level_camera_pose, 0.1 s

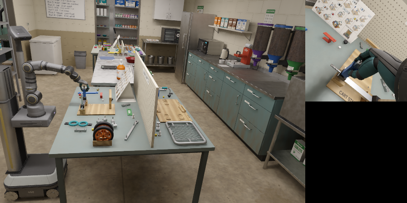R -537 681 1781, -3 99 16, 98 -1 21, 17, tips 13 23 104, 18 52 105, 3 52 105. Base. Camera 831, 3 38 92, 100 -8 0
R366670695497599516598499521017t500500500i500500500m500500500 B500500500

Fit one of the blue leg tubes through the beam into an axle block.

R366671695497599516598500521003t501513497i500492497m500495498
